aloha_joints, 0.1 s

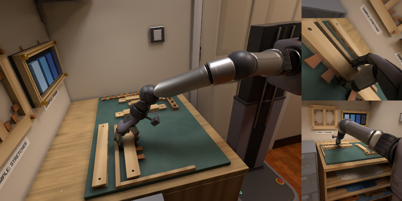R joints 119 58 -80 56 74 -37 -28, 135 -787 30, 0 0 -100, 0 -100 0, 34, tips 12 15 104, 20 62 106, 5 62 105, -8 36 47. Torso joints 717. Base. Camera 620 -771 449, -87 15 -46, 21 98 -8
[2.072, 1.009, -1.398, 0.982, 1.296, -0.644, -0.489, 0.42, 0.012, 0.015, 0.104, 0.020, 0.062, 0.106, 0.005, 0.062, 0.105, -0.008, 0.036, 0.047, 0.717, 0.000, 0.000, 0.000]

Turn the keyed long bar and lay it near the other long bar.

[2.068, 1.007, -1.395, 0.979, 1.294, -0.645, -0.483, 0.45, 0.012, 0.013, 0.104, 0.020, 0.063, 0.106, 0.005, 0.064, 0.105, -0.008, 0.035, 0.047, 0.717, 0.000, 0.000, 0.000]
